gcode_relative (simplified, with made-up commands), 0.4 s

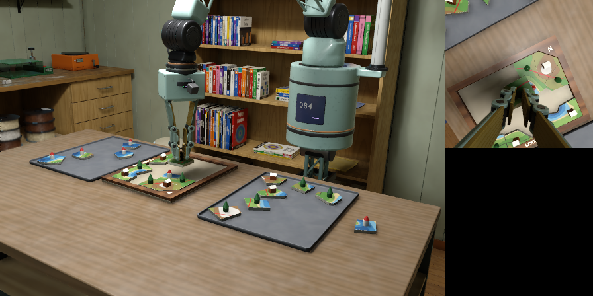R 833 -124 893, 1 -1 -100, 82 -57 2, 14. Camera 1838 663 1298, -81 -51 -29, -54 84 2

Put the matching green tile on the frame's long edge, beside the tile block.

G91 G1 X-15.1 Y31.4 Z-24.3 A0.0 B0.1 C-1.5 S0.5
